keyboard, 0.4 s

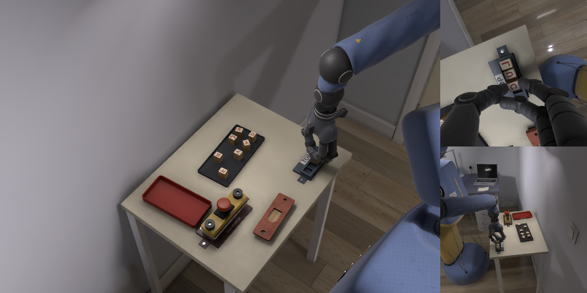R 251 1235 971, -2 100 0, 47 1 -89, 0, tips 0 -21 177, 15 17 179, -15 -14 155. Camera 1294, -2 77 63, 100 3 0

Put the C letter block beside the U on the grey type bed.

> f11
